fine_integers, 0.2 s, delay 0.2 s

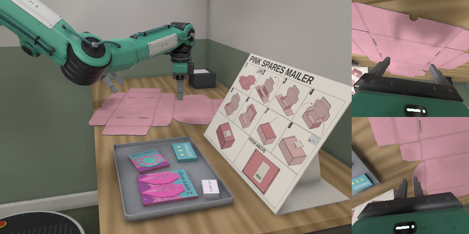R 667 -98 111, 0 3 -100, 29 96 3, 17. L 475 166 89, 55 -16 -82, 28 96 0, 110. Base. Camera 388 -1108 436, 24 90 -36, 97 -25 0
66711,-9845,11120,-4545,-31031,-462,1735,47475,16568,8947,3609,25163,-1071,11000,0,0,0

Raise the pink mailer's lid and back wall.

70172,-9273,9603,-4528,-31143,-574,18,47522,16421,8741,3719,25020,-1139,11000,-1,-2,4
